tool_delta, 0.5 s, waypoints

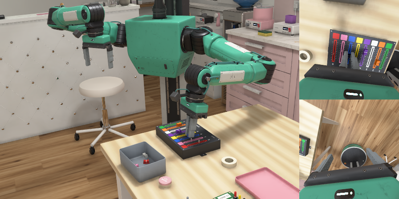R -233 367 1396, 0 100 0, -86 0 51, 110. L 110 561 1102, -16 98 -9, -41 1 91, 10. Camera 1414, -2 36 93, 100 6 0

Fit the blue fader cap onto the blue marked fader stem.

R499500499500500500500 L500500498500500500515
